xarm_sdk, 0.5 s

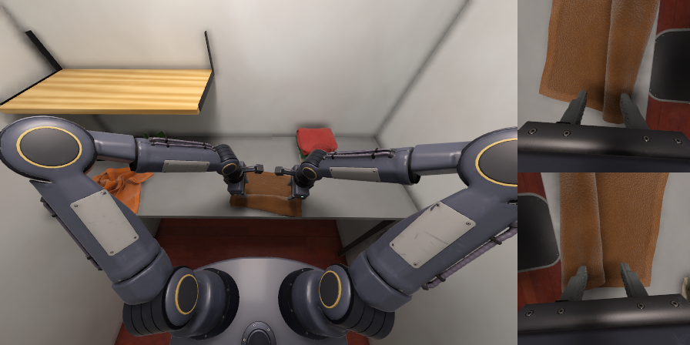R 409 -127 882, 21 16 -96, 98 -6 21, 51. L 419 55 887, 18 -20 -96, -98 6 -20, 51. Base. Head 0 52. Camera 46 0 1467, 61 0 -79, 0 -100 0
right.set_servo_cartesian([409.1, -126.9, 881.5, 168.0, -9.6, 88.8])
right.set_gripper_position(391)
left.set_servo_cartesian([419.3, 54.7, 886.5, -168.3, -10.4, -95.5])
left.set_gripper_position(391)
base.move(0.0, 0.0, 0.0)
head.move(0.0, 52.0)

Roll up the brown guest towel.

right.set_servo_cartesian([397.6, -134.9, 836.9, 170.0, -7.9, 90.8])
right.set_gripper_position(368)
left.set_servo_cartesian([473.8, 15.3, 884.5, -173.8, -16.7, -93.2])
left.set_gripper_position(204)
base.move(0.0, -0.1, 0.0)
head.move(0.1, 51.9)
